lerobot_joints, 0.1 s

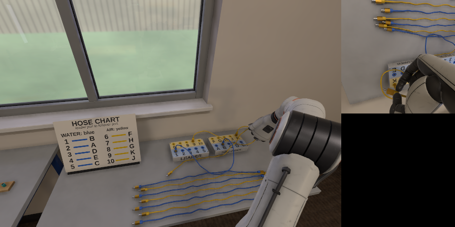R joints 48 30 82 14 60 144, 627 -495 202, 78 -40 -48, -20 57 -80, 0, tips 24 51 155, 26 78 157, 9 64 89, -15 61 79, -31 59 72. Torso joints 469. Base. Camera 29 139 775, 82 -15 -56, -18 -98 0
{"j1.pos": 48.0, "j2.pos": 30.2, "j3.pos": 82.3, "j4.pos": 13.9, "j5.pos": 59.6, "j6.pos": 143.8, "grip.pos": 0, "thumb_x.pos": 24.2, "thumb_y.pos": 50.8, "thumb_z.pos": 155.4, "index_x.pos": 26.4, "index_y.pos": 77.7, "index_z.pos": 157.2, "middle_x.pos": 9.3, "middle_y.pos": 64.0, "middle_z.pos": 88.6, "ring_x.pos": -14.7, "ring_y.pos": 60.7, "ring_z.pos": 79.4, "little_x.pos": -31.2, "little_y.pos": 59.5, "little_z.pos": 72.1, "t1.pos": 468.6, "forward.pos": 0.0, "left.pos": 0.0, "turn_left.pos": 0.0}

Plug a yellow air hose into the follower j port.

{"j1.pos": 48.7, "j2.pos": 29.6, "j3.pos": 85.1, "j4.pos": 25.0, "j5.pos": 56.7, "j6.pos": 142.9, "grip.pos": 0, "thumb_x.pos": 27.2, "thumb_y.pos": 73.6, "thumb_z.pos": 142.9, "index_x.pos": 30.5, "index_y.pos": 56.9, "index_z.pos": 143.8, "middle_x.pos": 9.3, "middle_y.pos": 64.1, "middle_z.pos": 88.6, "ring_x.pos": -15.0, "ring_y.pos": 61.2, "ring_z.pos": 79.1, "little_x.pos": -30.3, "little_y.pos": 59.1, "little_z.pos": 72.5, "t1.pos": 468.6, "forward.pos": 0.0, "left.pos": 0.2, "turn_left.pos": 0.0}
